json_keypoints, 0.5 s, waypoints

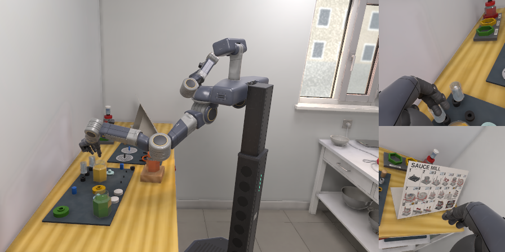R 416 -264 402, 0 0 -100, 100 0 0, 96, tips 15 -12 123, 21 106 124, 4 106 125, -13 107 122, -28 104 102. L 531 479 157, 3 -35 -93, -99 14 -8, 33, tips 15 -22 125, 24 -70 126, 6 -69 125, -10 -40 66, -21 -39 60. Base. Camera -525 1395 739, 48 -83 -30, -86 -51 6
{"right": {"points": [416.5, -264.2, 521.9, 358.2, -264.3, 402.1, 474.2, -264.3, 401.8], "thumb": [15.0, -12.1, 123.1], "index": [21.1, 105.7, 124.2], "middle": [4.0, 106.3, 125.3], "ring": [-12.5, 106.7, 121.6], "little": [-28.1, 104.4, 102.2]}, "left": {"points": [527.5, 521.3, 269.2, 504.5, 482.6, 154.9, 556.6, 475.1, 159.1], "thumb": [15.2, -21.6, 124.9], "index": [24.0, -70.1, 125.9], "middle": [6.0, -68.8, 125.5], "ring": [-9.7, -40.1, 65.8], "little": [-21.4, -38.8, 59.6]}, "base": [0.0, 0.0, 0.000]}

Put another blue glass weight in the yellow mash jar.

{"right": {"points": [416.4, -264.2, 522.0, 358.1, -264.2, 402.1, 474.1, -264.2, 401.8]}, "left": {"points": [526.7, 433.8, 243.6, 504.9, 424.0, 123.9, 544.3, 403.0, 126.8], "thumb": [15.2, -26.7, 124.4], "index": [23.6, -67.1, 125.4], "middle": [6.0, -66.9, 125.0], "ring": [-9.7, -40.0, 66.5], "little": [-21.0, -38.9, 59.4]}, "base": [0.0, -0.1, 0.000]}
